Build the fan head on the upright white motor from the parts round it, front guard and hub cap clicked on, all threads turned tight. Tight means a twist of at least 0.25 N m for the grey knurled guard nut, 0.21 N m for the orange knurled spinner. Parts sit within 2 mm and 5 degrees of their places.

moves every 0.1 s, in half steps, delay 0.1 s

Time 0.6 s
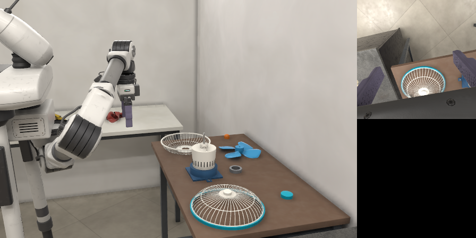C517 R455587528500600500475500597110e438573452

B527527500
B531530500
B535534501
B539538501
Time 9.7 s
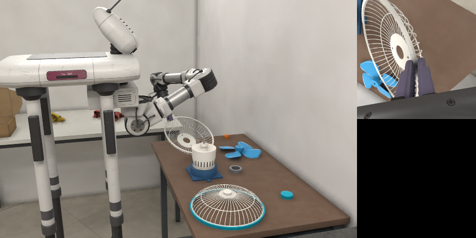C517 R488634690529593477428536559006e529572637

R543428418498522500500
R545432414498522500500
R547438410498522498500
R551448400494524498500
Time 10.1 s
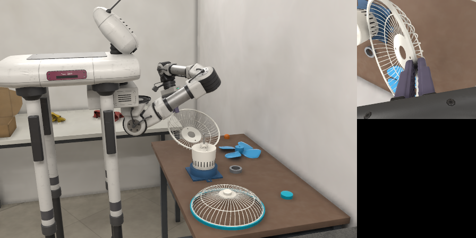C517 R496619674524594475437535569007e530568614

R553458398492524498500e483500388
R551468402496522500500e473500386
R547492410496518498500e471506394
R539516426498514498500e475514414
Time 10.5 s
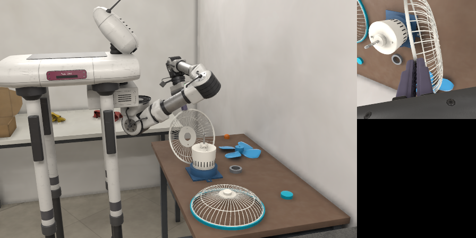C517 R506612654520593469449537577004e527568590

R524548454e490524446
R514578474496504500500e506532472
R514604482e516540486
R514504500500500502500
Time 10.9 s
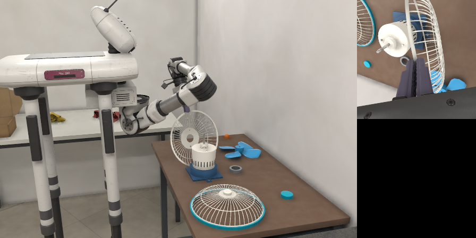C517 R509612648522593469453538579004e523569580

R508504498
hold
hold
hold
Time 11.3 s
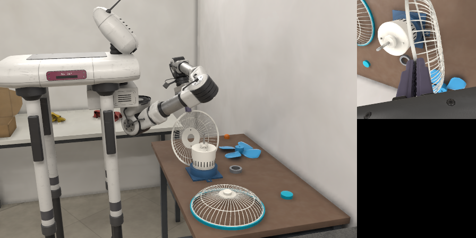C517 R510612648521593470452537580003e523570579

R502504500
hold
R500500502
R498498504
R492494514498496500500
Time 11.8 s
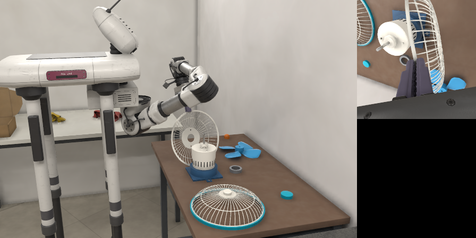C517 R510612648521593469452537580003e523570579

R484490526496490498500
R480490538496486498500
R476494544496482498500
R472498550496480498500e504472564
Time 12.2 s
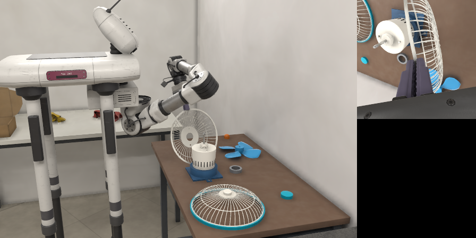C517 R507610652523592469448539576003e524567585

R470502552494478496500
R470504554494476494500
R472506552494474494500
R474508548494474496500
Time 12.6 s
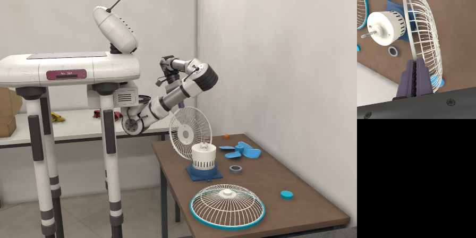C517 R501611663530590469438543566003e525561600

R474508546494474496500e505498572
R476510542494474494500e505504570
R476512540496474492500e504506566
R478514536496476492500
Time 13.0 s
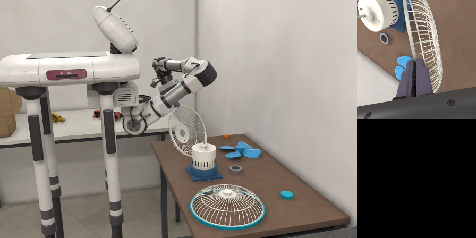C517 R496612672539588471429548551003e525560614

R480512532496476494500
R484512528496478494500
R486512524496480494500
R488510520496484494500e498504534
